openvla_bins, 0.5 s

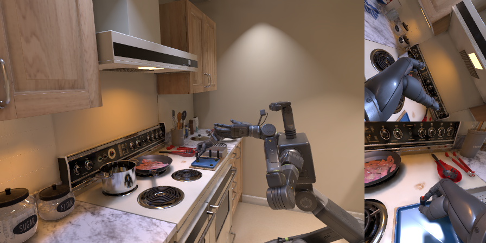R 110 244 1615, -43 88 -20, -59 -11 80, 3, tips 16 34 124, 16 58 125, 6 45 63, -10 43 56, -22 42 51. L 223 9 1194, -56 -28 78, 83 -23 51, 96, tips 15 12 123, 21 -106 124, 4 -106 125, -13 -107 122, -28 -104 102. Base. Camera 567, -4 -99 -16

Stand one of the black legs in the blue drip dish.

128 136 129 128 128 128 0 128 131 125 129 125 125 128 128 128 128 128 128 128 128 128 129 128 128 128 128 128 255 128 128 128 128 128 128 128 128 128 128 128 128 128 128 128 128 128 128
